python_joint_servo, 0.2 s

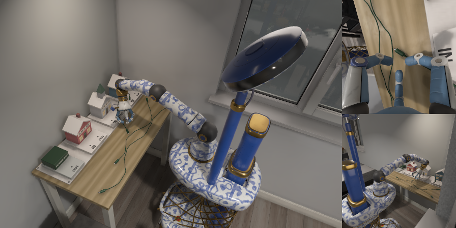R joints 3 66 -12 51 28 93 27, 581 5 57, -40 37 -84, 61 -58 -54, 30, tips 0 -23 133, 20 11 132, -20 12 132. Torso joints 515. Base. Camera -134 962 1277, 29 -67 -68, -88 -47 9
arm.servo_j([0.051, 1.155, -0.211, 0.891, 0.484, 1.624, 0.467])
arm.gripper.move(0.030)
arm.move_thumb(0.000, -0.023, 0.133)
arm.move_index(0.020, 0.011, 0.132)
arm.move_middle(-0.020, 0.012, 0.132)
torso.move(0.515)
base.move(0.000, 0.000, 0.000)

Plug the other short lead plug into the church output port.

arm.servo_j([0.051, 1.154, -0.211, 0.893, 0.484, 1.623, 0.467])
arm.move_thumb(0.000, -0.022, 0.134)
arm.move_middle(-0.020, 0.012, 0.133)
